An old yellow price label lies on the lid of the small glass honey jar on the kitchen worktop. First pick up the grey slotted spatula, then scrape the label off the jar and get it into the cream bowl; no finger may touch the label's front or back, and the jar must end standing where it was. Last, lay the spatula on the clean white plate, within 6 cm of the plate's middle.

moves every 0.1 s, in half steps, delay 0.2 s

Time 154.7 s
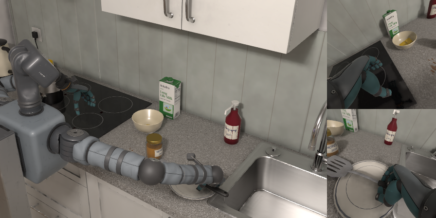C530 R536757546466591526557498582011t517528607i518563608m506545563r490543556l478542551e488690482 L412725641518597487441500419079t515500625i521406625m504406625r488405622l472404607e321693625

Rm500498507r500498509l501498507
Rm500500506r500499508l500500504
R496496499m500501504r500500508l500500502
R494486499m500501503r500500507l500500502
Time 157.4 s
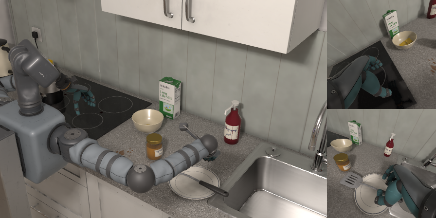C530 R528725544466590526557498582020t516522607i517571608m506544574r490540566l479539559e480686470 L412725641518597487441500419079t515500625i521406625m504406625r488405622l472404607e321693625

hold
hold
hold
hold
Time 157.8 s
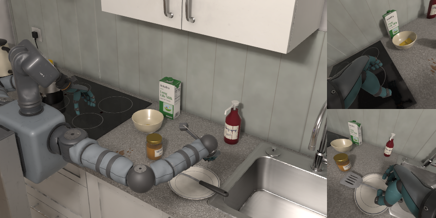C530 R528725544466590526557498582020t516522607i517571608m506544574r490540566l479539559e480686470 L412725641518597487441500419079t515500625i521406625m504406625r488405622l472404607e321693625

done
